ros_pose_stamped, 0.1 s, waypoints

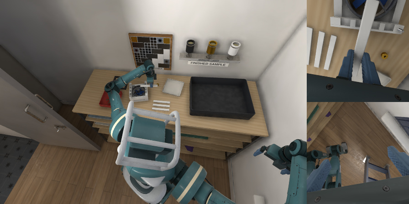R 362 -441 283, 0 0 -100, 0 -100 0, 110. L 454 395 129, 0 0 -100, 77 63 0, 17. Base. Camera -67 -175 1055, 37 41 -84, 66 -75 -7
right_pose: {position: {x: 0.3617, y: -0.4413, z: 0.2830}, orientation: {x: -1.000, y: 0.001, z: 0.000, w: 0.000}}
right_gripper: {position: 0.1100}
left_pose: {position: {x: 0.4535, y: 0.3954, z: 0.1286}, orientation: {x: 0.427, y: 0.904, z: 0.001, w: 0.002}}
left_gripper: {position: 0.0168}
base: {forward: 0.0000, left: 0.0000, turn_left: 0.000}

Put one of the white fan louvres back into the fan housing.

right_pose: {position: {x: 0.3614, y: -0.4412, z: 0.2831}, orientation: {x: -1.000, y: 0.001, z: 0.000, w: 0.000}}
left_pose: {position: {x: 0.4360, y: 0.4601, z: 0.1286}, orientation: {x: 0.421, y: 0.907, z: 0.002, w: 0.000}}
left_gripper: {position: 0.0002}
base: {forward: 0.0000, left: -0.0004, turn_left: 0.000}
